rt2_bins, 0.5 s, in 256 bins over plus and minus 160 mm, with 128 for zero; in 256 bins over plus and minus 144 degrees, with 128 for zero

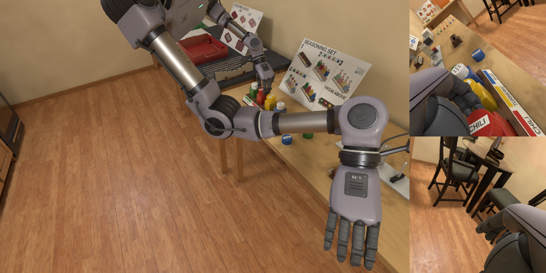R 576 -419 323, 13 -4 -99, -3 -100 3, 96, tips 15 -12 123, 26 105 124, 5 106 125, -16 106 122, -40 102 103. L 214 418 107, 1 1 -100, -67 75 0, 37, tips 15 -20 124, 23 -72 125, 5 -72 125, -12 -43 56, -28 -40 51. Base. Camera 447 -735 809, -36 67 -64, 92 37 -13

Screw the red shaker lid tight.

0 128 128 128 128 128 128 0 128 128 128 128 128 128 128 128 128 128 128 128 128 128 128 127 128 128 128 128 75 196 128 128 128 128 128 128 128 128 128 128 128 128 128 128 128 128 128 128
